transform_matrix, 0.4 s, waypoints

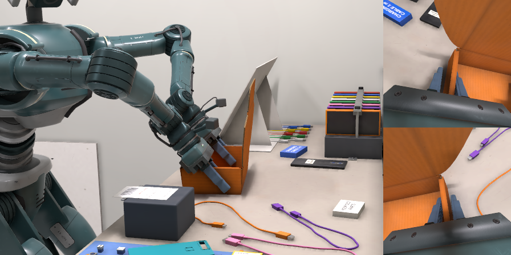R 512 -101 23, 65 0 -76, 0 -100 0, 20. L 509 113 33, 67 -2 -75, -2 -100 1, 23. Base. Camera 660 -1479 432, -16 97 -19, 99 15 -3
right matrix: 0.762 -0.001 0.647 0.512 -0.002 -1.000 0.001 -0.101 0.647 -0.002 -0.762 0.023; gripper: 0.020
left matrix: 0.747 -0.019 0.665 0.509 -0.008 -1.000 -0.020 0.113 0.665 0.010 -0.747 0.033; gripper: 0.023
base: 0.000 0.000 0.000

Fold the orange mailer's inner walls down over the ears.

right matrix: 0.733 -0.014 0.680 0.515 -0.001 -1.000 -0.019 -0.103 0.680 0.013 -0.733 0.002
left matrix: 0.738 -0.011 0.674 0.512 -0.006 -1.000 -0.010 0.114 0.674 0.003 -0.738 0.038; gripper: 0.000
base: 0.000 0.000 0.001
